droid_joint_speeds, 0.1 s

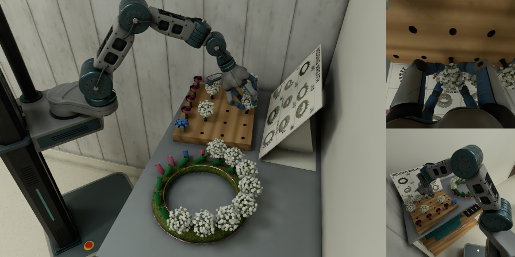R joints 51 -31 30 92 11 29 -33, 656 -368 97, 38 -32 -87, 92 15 35, 51, tips 0 -32 158, 35 0 158, 0 38 158, -35 0 158. Torso joints 583. Base. Camera -19 -1117 796, 38 66 -65, 86 -51 -2

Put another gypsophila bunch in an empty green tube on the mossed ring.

[0.00, 0.01, -0.01, -0.01, 0.00, 0.03, -0.01, 0.78, 0.000, 0.058, -0.026, -0.084, 0.000, -0.027, 0.000, -0.088, -0.026, 0.085, 0.000, -0.028, 0.000, 0.000, 0.000, 0.00]
